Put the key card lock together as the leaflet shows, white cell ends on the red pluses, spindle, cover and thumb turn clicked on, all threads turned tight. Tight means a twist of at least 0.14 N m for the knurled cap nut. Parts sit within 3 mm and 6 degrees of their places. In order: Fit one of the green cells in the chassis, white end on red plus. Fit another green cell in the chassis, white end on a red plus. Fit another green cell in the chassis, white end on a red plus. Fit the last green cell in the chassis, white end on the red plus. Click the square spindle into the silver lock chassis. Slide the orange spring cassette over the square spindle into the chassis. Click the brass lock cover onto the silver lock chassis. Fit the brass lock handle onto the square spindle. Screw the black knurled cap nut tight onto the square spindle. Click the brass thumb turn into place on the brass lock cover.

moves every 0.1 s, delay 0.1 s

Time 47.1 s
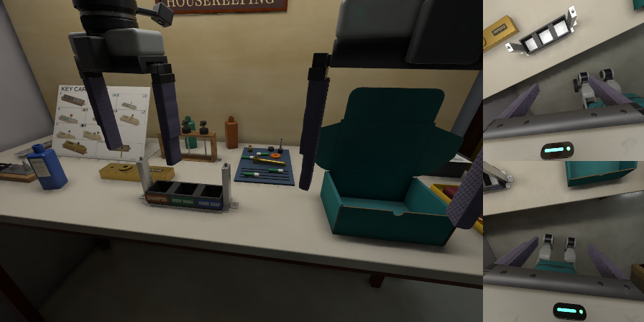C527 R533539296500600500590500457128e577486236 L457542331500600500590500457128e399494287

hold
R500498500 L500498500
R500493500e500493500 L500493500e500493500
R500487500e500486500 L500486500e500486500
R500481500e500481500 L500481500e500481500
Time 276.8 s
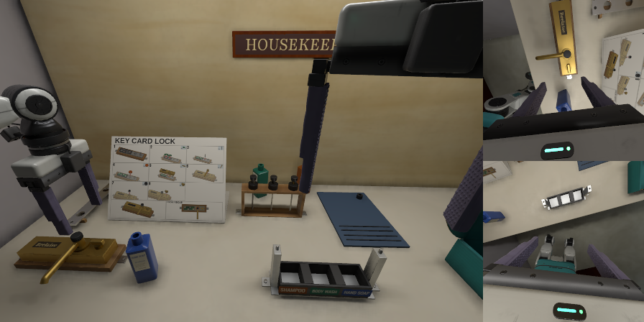C527 R534540296500600500590500457128e578487237 L404591347500600500504500600090e372531279

hold
hold
hold
hold
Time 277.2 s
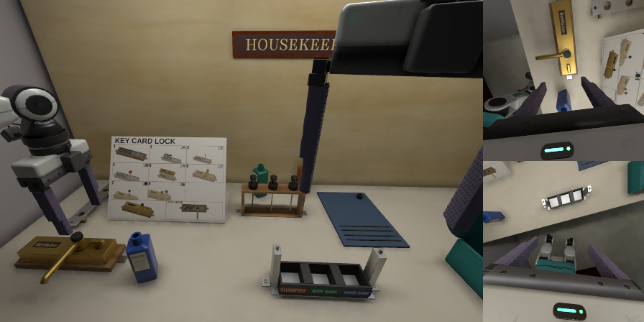C527 R534540296500600500590500457128e578487237 L404591347500600500504500600090e372531279

done
